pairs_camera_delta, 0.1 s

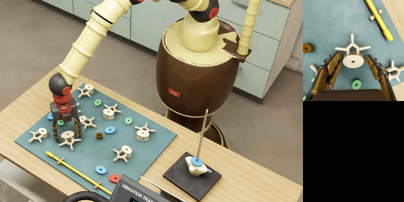R -331 134 1780, -4 69 72, -93 24 -29, 68. Base. Camera 1417, 5 -70 -72

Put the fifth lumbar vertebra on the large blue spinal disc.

position x=+0 y=+0 z=+0 rotation rx=-0.1 ry=-0.1 rz=+0.1 grip=-21 | base forward=+0 left=+0 turn_left=+0.0
